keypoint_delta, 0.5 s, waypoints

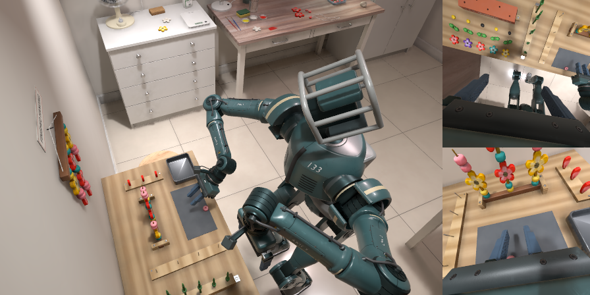R -113 1095 665, -65 70 -28, -39 1 92, 31. L 86 797 341, 0 100 0, -41 0 91, 110. Base. Camera 1165, 0 76 65, 100 0 0

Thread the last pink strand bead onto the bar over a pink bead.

R553522489500500501501500501 L501500500499500500499500500 B500500500
